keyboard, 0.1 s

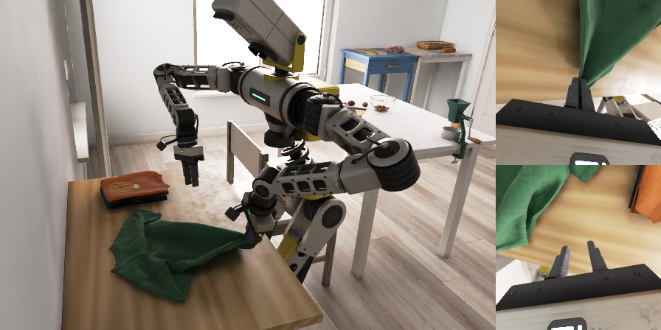R -163 611 1227, 12 97 -21, -61 23 76, 34. L 25 629 947, -18 93 33, -32 -37 87, 3. Base. Camera 710, 1 41 91, 100 -3 0

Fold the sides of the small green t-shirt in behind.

R> d6 f2 s10 e2 L> x2
